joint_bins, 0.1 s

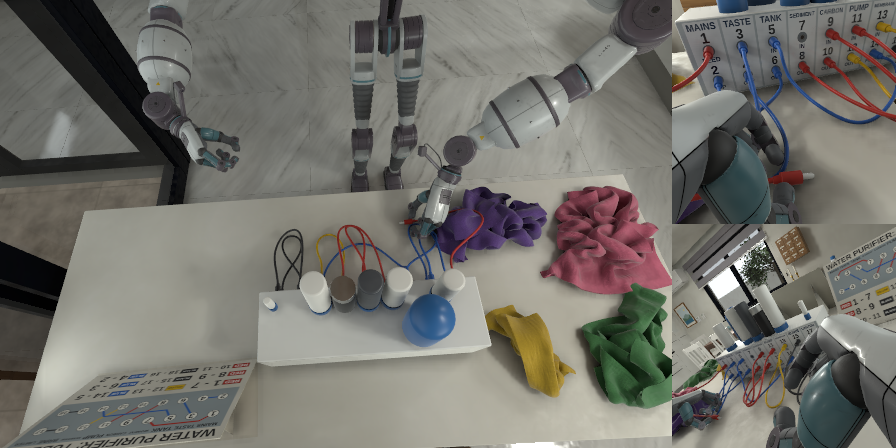R joints -25 64 18 97 -28 47 145, 473 -483 183, 9 90 -43, 98 -1 17, 12, tips 24 35 133, 26 81 136, 9 54 93. L joints 87 34 -123 102 4 -37 134, 637 -4 5, 3 -46 -89, -100 1 -3, 12, tips 24 -35 133, 26 -81 135, 8 -55 93. Torso joints 554. Base. Camera 1081 -206 970, -43 -2 -90, 5 100 -5

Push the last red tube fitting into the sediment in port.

128 128 128 128 128 128 128 27 128 128 128 128 128 128 128 128 128 128 128 128 128 128 128 128 27 128 128 128 128 128 128 128 128 128 128 128 128 128
